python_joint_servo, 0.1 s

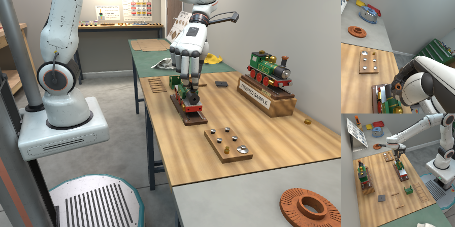R joints 14 13 96 -68 116 93, 474 -225 990, 1 -1 -100, -78 -62 0, 6, tips 22 53 177, 34 80 178, 8 79 178, -14 61 79, -31 59 72. Torso joints 422. Base. Camera 89 -829 1260, 39 79 -48, 90 -44 1
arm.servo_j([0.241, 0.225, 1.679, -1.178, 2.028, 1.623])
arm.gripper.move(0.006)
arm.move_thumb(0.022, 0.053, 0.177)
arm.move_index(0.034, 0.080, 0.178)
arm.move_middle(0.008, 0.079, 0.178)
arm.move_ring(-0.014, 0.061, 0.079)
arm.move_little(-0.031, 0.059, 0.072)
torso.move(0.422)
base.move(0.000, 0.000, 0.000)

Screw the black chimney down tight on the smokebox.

arm.servo_j([0.311, 0.364, 1.492, -1.205, 2.340, 1.722])
arm.gripper.move(0.000)
arm.move_thumb(0.023, 0.065, 0.173)
arm.move_index(0.032, 0.074, 0.176)
arm.move_middle(0.008, 0.072, 0.174)
arm.move_little(-0.030, 0.059, 0.072)
